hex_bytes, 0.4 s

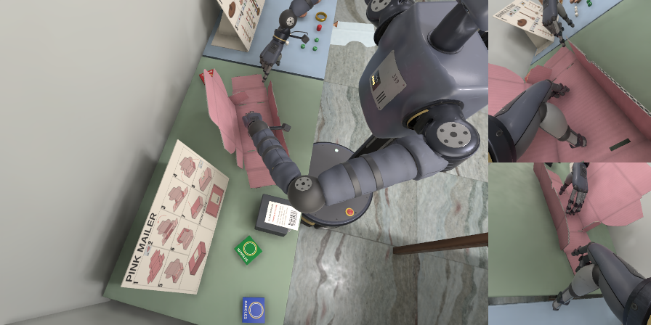R 130 938 842, -1 100 0, -60 0 -80, 72, tips 15 -13 123, 16 105 124, 6 44 74, -10 40 66, -21 39 60. L 55 958 545, -2 100 3, 11 3 -99, 96, tips 15 12 122, 21 -106 124, 4 -107 125, -12 -107 122, -28 -104 102. Base. Camera 973, 1 92 39, 100 -1 0

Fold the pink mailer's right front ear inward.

A7D8168818008008003EE80080080080080080080080080080080080080080080080080080080080080015A800800800800800800800800800800800800800800800800800800
